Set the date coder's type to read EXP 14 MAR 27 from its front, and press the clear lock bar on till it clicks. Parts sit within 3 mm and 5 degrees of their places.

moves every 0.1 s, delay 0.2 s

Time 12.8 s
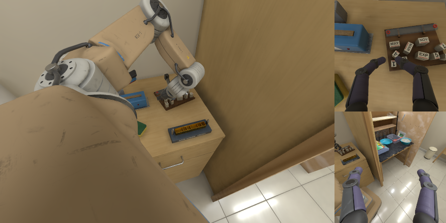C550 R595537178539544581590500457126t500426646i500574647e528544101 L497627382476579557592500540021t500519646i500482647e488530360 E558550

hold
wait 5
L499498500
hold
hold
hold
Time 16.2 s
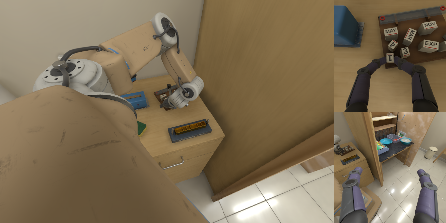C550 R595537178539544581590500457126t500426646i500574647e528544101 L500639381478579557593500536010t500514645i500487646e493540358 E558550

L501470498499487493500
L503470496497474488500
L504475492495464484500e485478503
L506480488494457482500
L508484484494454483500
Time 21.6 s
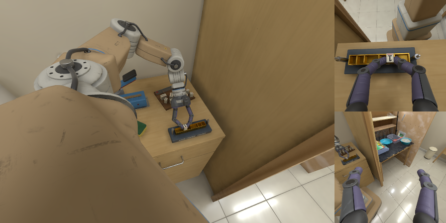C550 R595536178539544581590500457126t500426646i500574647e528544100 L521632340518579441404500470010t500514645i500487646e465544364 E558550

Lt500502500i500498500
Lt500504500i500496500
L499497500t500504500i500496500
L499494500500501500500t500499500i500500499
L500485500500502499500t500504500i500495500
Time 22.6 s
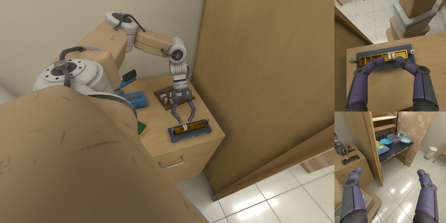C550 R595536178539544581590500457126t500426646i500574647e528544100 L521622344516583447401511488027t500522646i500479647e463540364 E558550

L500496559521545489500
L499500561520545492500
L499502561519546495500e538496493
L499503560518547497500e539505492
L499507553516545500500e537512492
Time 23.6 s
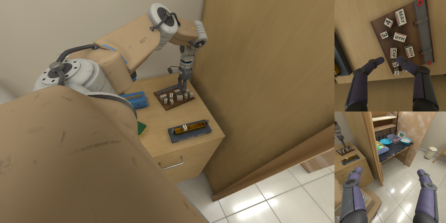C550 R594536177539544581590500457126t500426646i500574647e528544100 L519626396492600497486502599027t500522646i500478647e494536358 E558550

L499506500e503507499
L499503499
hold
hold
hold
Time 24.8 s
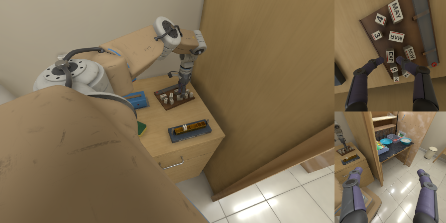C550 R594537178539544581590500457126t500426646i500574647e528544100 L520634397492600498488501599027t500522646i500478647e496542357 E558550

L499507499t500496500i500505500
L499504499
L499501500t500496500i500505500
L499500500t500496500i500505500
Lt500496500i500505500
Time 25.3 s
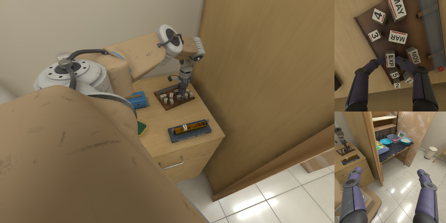C550 R594537177539544581590500457126t500426646i500574647e528544100 L520639397492600498488501599020t500519646i500482647e497547356 E558550

Lt500499500i500504499
Lt500494497i500512495
Lt500488495i500520491
Lt500485494i500521490
L499497499t500485494i500521490
L499488499
L499478498500499500500
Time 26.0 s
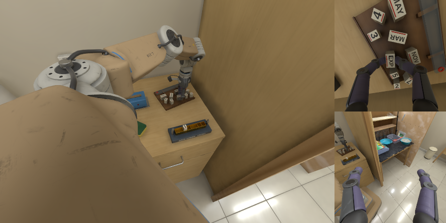C550 R594537178539544581590500457126t500426646i500574647e528544100 L520639397491600498488501599015t500516645i500485646e498547356 E558550

L498467492498497501500
L498461482496495503500
L497466466495493505500
L496475452495492506500e480474508
L495484445497493505500e476477507
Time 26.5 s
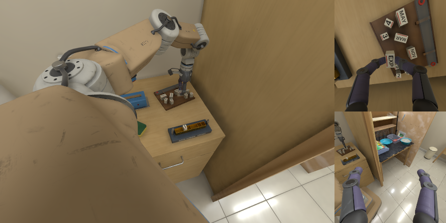C550 R594537177539544581590500457126t500426646i500574647e528544100 L520625392489599495483503598014t500516645i500485646e494538358 E558550

L494488441498495504500e478481505
L494491440499496502500e482486503
L494493439500497501500e486489502
L494494441502498499500e490491501
L494496444502498497500e494493500
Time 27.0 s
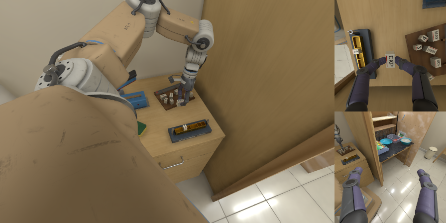C550 R595537178539544581590500457126t500426646i500574647e528544100 L517618360484598492473503596014t500516645i500485646e481526361 E558550

L494500450502498495500e498497499
L495505457502499495500
L497509472501499496500
L498513484500499498500
L498512494
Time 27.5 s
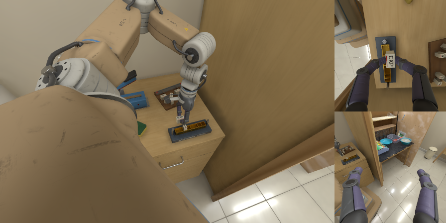C550 R595537178539544581590500457126t500426646i500574647e528544101 L516619338491600497471500596014t500516645i500485646e480524361 E558550

L498509498
L499505500
L499503500
hold
hold
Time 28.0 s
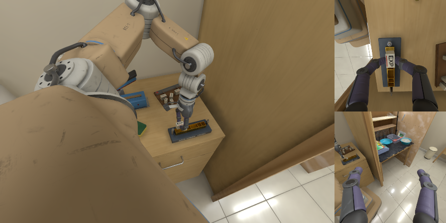C550 R595537178539544581590500457126t500426646i500574647e528544101 L515624336492600497470500596014t500516645i500485646e482527361 E558550

L499499499500500499500
hold
hold
hold
hold
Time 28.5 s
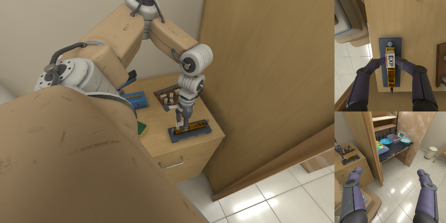C550 R595537178539544581590500457126t500426646i500574647e528544101 L515624336492600497470501596014t500516645i500485646e481528362 E558550

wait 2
L498502500500501500500
L498506500
L499508500500501500500
L499507499
L499505499
L499502500
L499500500
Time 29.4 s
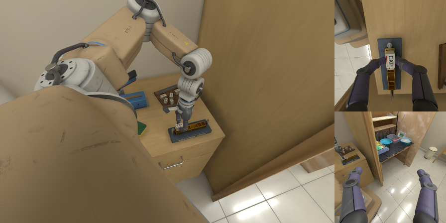C550 R595537178539544581590500457126t500426646i500574647e528544101 L515628336492600497472501596014t500516645i500485646e482530362 E558550

hold
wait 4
L499500500
L500502500
L500503499
L499503499
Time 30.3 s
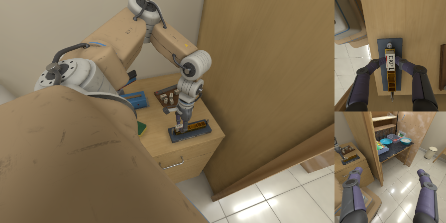C550 R595537178539544581590500457126t500426646i500574647e528544101 L515629336492600497472501596014t500516645i500485646e483531362 E558550

L498503500
L499503500
L499503500
L499503500
L499504500
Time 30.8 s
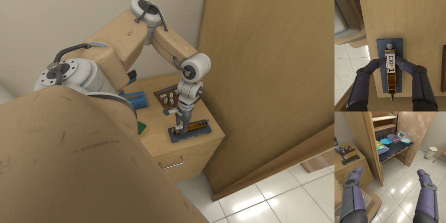C550 R595537178539544581590500457126t500426646i500574647e528544101 L515631336492600497472501596014t500516645i500485646e483532362 E558550

hold
hold
L499500500i500520492
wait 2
Lt500492497i500510496
L499501500t500501500i500501500
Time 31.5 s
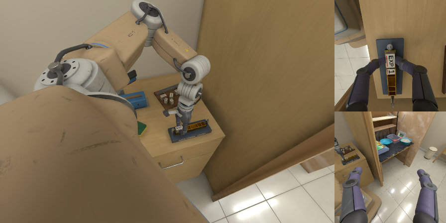C550 R595537178539544581590500457126t500426646i500574647e528544101 L515632336492600497472501596014t500516646i500485646e483533362 E558550

Lt500502500i500498500
L499500499t500503500i500496501
L499498500t500503499i500495500
L499495500t500499500i500501500
L499486500i500501500
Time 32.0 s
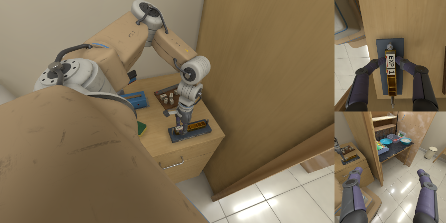C550 R595537178539544581590500457126t500426646i500574647e528544101 L515633336492600497472501596020t500520646i500483646e484533362 E558550

L499478501500495500500i500500501
L502474508500478499500e487485501
L505475517500460498500i500499500e479487503
L507481526499451498500t500501500e477494503
L509487533499449498500e480500503
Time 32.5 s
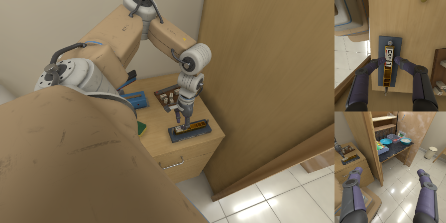C550 R595537178539544581590500457126t500426646i500574647e528544101 L516623338494600496452501588020t500518646i500482647e480528362 E558550

L511493537498450497500e483502502
L513496541498449497500e487504502
L513499544498448497500
L514500544497450497500
L514501544497450496500
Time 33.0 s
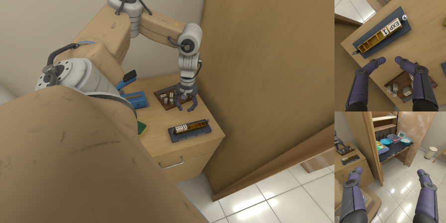C550 R595537178539544581590500457126t500426646i500574647e528544101 L523619359506599491400506504021t500519646i500482646e470529363 E558550

L514501544496451496500
L514501545496450495500
L514501545495450494500e506507500
L514502543495450494500
L514503542494450493500
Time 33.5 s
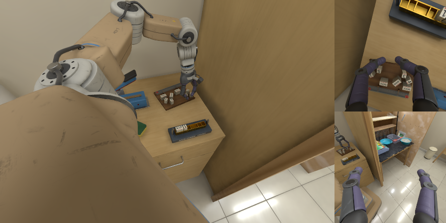C550 R595537178539544581590500457126t500426646i500574647e528544100 L530620381519598494430509429021t500519646i500482646e471533364 E558550

L513506539494452492500
L511509534494456492500
L508513523496468494500
L504515511498482497500
L502512504
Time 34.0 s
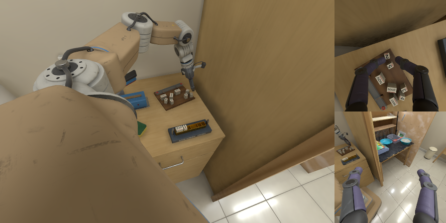C550 R595537178539544581590500457126t500426646i500574647e528545100 L537624401532595504508501400021t500519646i500482646e476540363 E558550

L500509500501498499500
L500505499e499508500
L499502499e500508500
L499501499
hold
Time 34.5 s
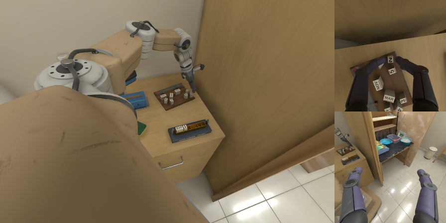C550 R595537178539544581590500457126t500426646i500574647e528545100 L538629404534594507519500402021t500519646i500482646e478545363 E558550

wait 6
L500498499
hold
L499498499
hold
hold
hold
hold
hold
L499505499499498500500t500498499i500503499
L499511499499497500500t500493498i500510497
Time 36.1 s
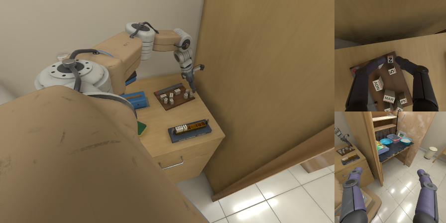C550 R595537178539544581590500457126t500426646i500574647e528545100 L538630403534594507519501402021t500519646i500482646e477546362 E558550

L500511500t500497499i500504499
L500509499t500493498i500510497
L499507499t500503502i500495502
L499506499
L499506499i500492503
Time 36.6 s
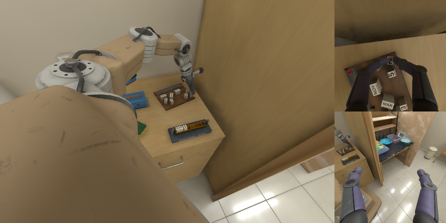C550 R595537178539544581590500457126t500426646i500574647e528544100 L538635403533594507521500402006t500513644i500490644e479549362 E558550

L499509499t500496500i500498503
L499510499
L499510498t500495500
L499510497499500501500t500501500i500496505
hold
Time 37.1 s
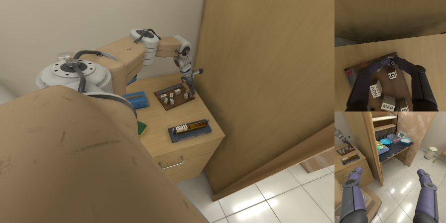C550 R595537178539544581590500457126t500426646i500574647e528545101 L539636405534594508521500402006t500514646i500492642e480550362 E558550

hold
L499504497t500499500i500497505
L499499497t500504500i500488505
L499499498i500486505
Li500485504
Li500487503
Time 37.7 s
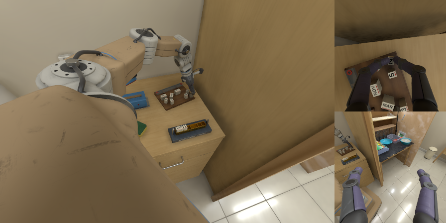C550 R595537178539544581590500457126t500426646i500574647e528544101 L538635404533594508522500402011t500517646i500489644e480549362 E558550

hold
L499498499i500499500
Li500505499
Li500506499
Li500505499
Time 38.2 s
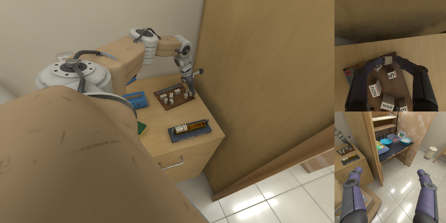C550 R595537178539544581590500457126t500426646i500574647e528544100 L538636403533594507521500402028t500519646i500475648e479549362 E558550

L500497499
L500495499i500502500
L499494499
L499494499
L499494499
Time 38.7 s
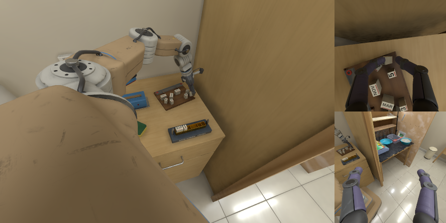C550 R595537178539544581590500457126t500426646i500574647e528544100 L538635403533594507521500402022t500519646i500481647e479549362 E558550

L499495500
hold
hold
hold
hold
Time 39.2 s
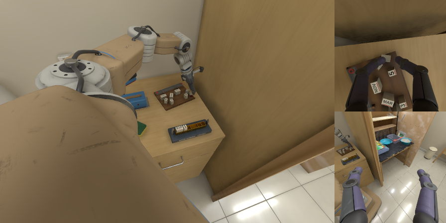C550 R595537178539544581590500457126t500426646i500574647e528544100 L538633404533594507521500402021t500519646i500482647e479548362 E558550

hold
L497490498500501500500t500502500i500497500
L493482497500503501500
L479480492501508503500
L465483488501513506500
L454487485500517506500
L450490483500518506500
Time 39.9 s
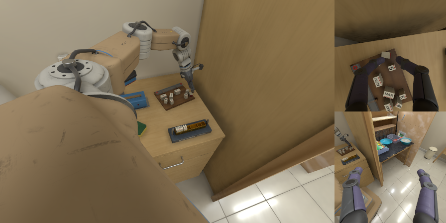C550 R594537178539544581590500457126t500426646i500574647e527545100 L534628402532595506516501401025t500521646i500479647e473545363 E558550

L449492482500518506500
L453494483500518506500
L459499485499517506500
L465504488499515505500
L478509492499510503500
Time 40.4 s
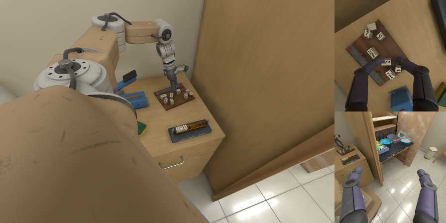C550 R595537178539544581590500457126t500426646i500574647e528544100 L507623393521598498481502402026t500521646i500479647e451540363 E558550

L487512495499506502500
L495511498
L499508499
L500505499
L500502499
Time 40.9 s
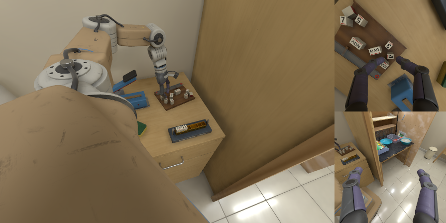C550 R595537178539544581590500457126t500426646i500574647e528544100 L499628390517598495469500405026t500521646i500479647e449541362 E558550

L499500499
hold
hold
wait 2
L500504499
L499510499500501500500
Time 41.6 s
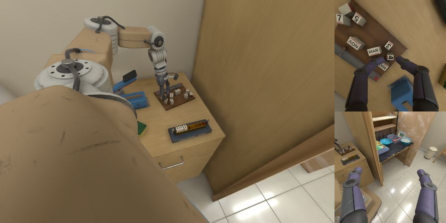C550 R595537178539544581590500457126t500426646i500574647e528544100 L499630390516598494469500405026t500521646i500479647e449542362 E558550

L499510500
L499508500
L500507499
L500507499
L500507499
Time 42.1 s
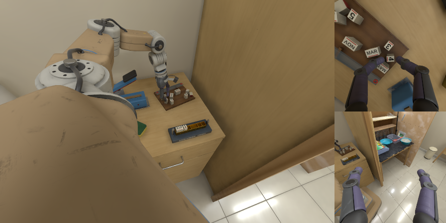C550 R595537178539544581590500457126t500426646i500574647e528544100 L499634390516598494468500405026t500521646i500479647e451543362 E558550

L499506499t500494500i500506500
L499503499
L500501499t500494500i500506500
Lt500499499i500502499
Lt500494497i500510496
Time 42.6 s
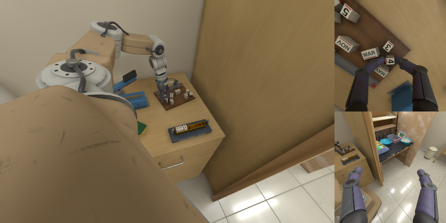C550 R595537178539544581590500457126t500426646i500574647e528544100 L499638390516598494468500405019t500517646i500482647e452545362 E558550

Lt500488495i500518492
Lt500484493i500523489
Li500522490
hold
L499496499t500486494
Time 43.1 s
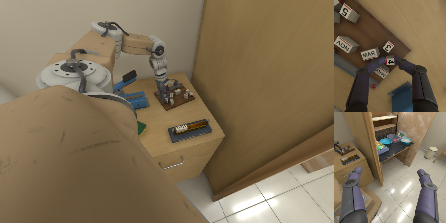C550 R595537178539544581590500457126t500426646i500574647e528544100 L499638390516598494468500405015t500515646i500484646e452545362 E558550

L499487499
L500477499501502500500
L502469495500513500500
L504466490500525500500
L510471481500538499500
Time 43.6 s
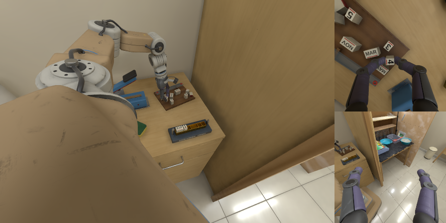C550 R595537178539544581590500457126t500426646i500574647e528544100 L499634390516598495467500406014t500515645i500484646e450543362 E558550

L515477472500547499500e513487503
Re500501500 L518484465500550499500e519482503
L521487461501552499500e521480502
L521491459501551499500e524483502
L522492457501551499500e530484500
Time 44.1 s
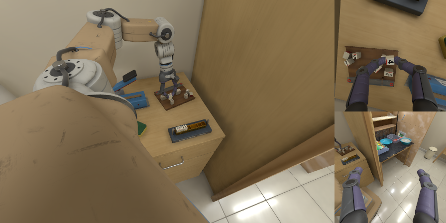C550 R595537178539544581590500457126t500426646i500574647e528544100 L505621379511598486414502449014t500515645i500484646e454537363 E558550

L522493457500551500500e534486500
L522494457501552500500e537488498
L522495457501551500500e541489495
L521497459501550501500e544489492
L519500462501549502500
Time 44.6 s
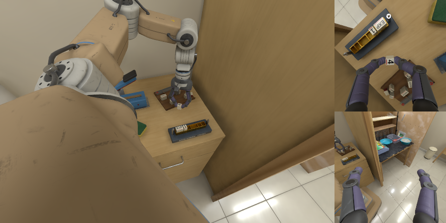C550 R595537178539544581590500457126t500426646i500574647e528545100 L518617355495599485412503548014t500515645i500484646e474527363 E558550

L517504467500546502500
L511509478500533502500
L505512488500518501500
L501512496500507500500
L499509499
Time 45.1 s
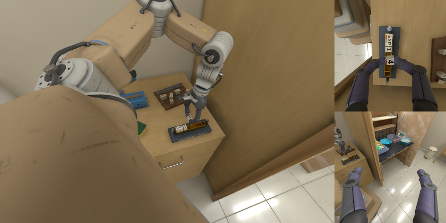C550 R595537178539544581590500457126t500426646i500574647e528544101 L525619340484599495466499594014t500515645i500484646e492525358 E558550

L499505500
L499502500
hold
hold
hold
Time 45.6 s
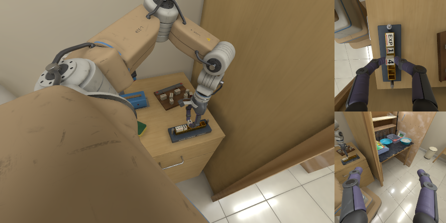C550 R595537178539544581590500457126t500426646i500574647e528544101 L526623339483598496472499596014t500515645i500484646e494528357 E558550

hold
hold
L498499501
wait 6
L499503500500499500500
L499506501500497500500
L499508501
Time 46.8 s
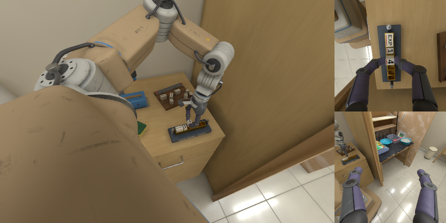C550 R595537178539544581590500457126t500426646i500574647e528544101 L526623339483599496472499596014t500515645i500484646e494528357 E558550

L499507500
L499505500
L499503500
hold
hold
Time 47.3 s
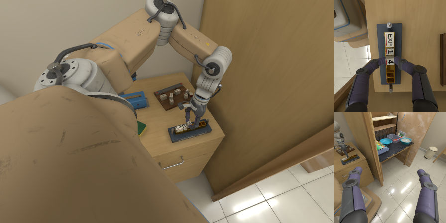C550 R595537178539544581590500457126t500426646i500574647e528544101 L526627339483598495469499595014t500515645i500484646e495531357 E558550

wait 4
L499500500500499500500
L499501500
L499503500
L499504500
L499504500
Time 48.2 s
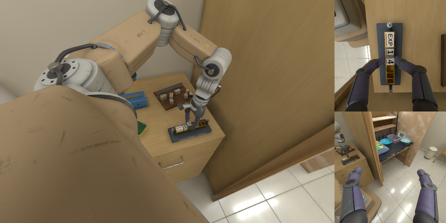C550 R595537178539544581590500457126t500426646i500574647e528544101 L526628339483598495468499595014t500515645i500484646e495531357 E558550

L499504500
L498504500
L499503500
L499501500
hold
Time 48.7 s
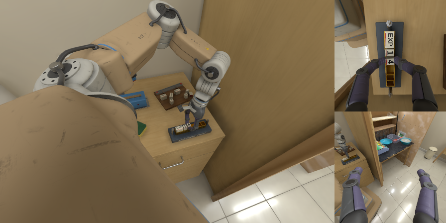C550 R595537178539544581590500457126t500426646i500574647e528544101 L526631339483598495468499595014t500515645i500484646e495533357 E558550

hold
L499500500t500493497i500511496
Lt500501500i500501500
Lt500502500i500498500
L499498500t500504500i500496500
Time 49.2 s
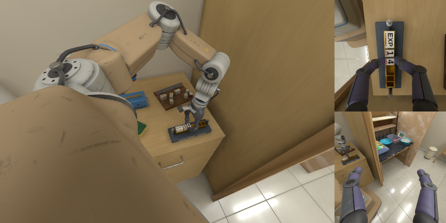C550 R595537178539544581590500457126t500426646i500574647e528544101 L526632339483598495468499595015t500515645i500484646e495533357 E558550

L499497500i500496500
L499495500t500503500
L499487500t500502500i500498500
L498478502500504499500t500502500
L494473511500519495500i500499500e483477504
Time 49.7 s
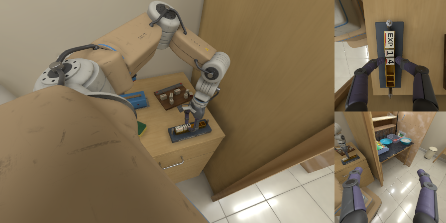C550 R595537178539544581590500457126t500426646i500574647e528544101 L526631339483598495468499595024t500520646i500480646e495533357 E558550

L490472523500536492500e470476508
L486480536501545492500e462486510
L483489547504547493500e459492509
L482496553506547495500
L482499555508547497500
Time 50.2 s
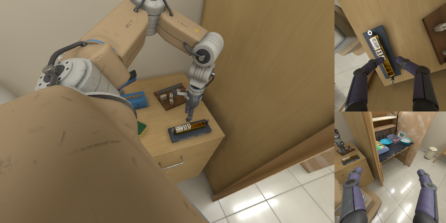C550 R595537178539544581590500457126t500426646i500574647e528545101 L523619349492600501512500599027t500522646i500478647e483524361 E558550

L482502555510546500500e466512505
L481502555512545502500e468517504
L481504555513545505500e475515502
L482505554513544508500e482515501
L484508547513541510500e489516501
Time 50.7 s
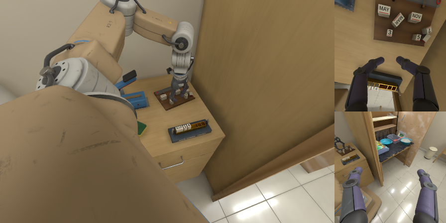C550 R595537178539544581590500457126t500426646i500574647e528545101 L514620378504599516581488557027t500522646i500478647e464528363 E558550

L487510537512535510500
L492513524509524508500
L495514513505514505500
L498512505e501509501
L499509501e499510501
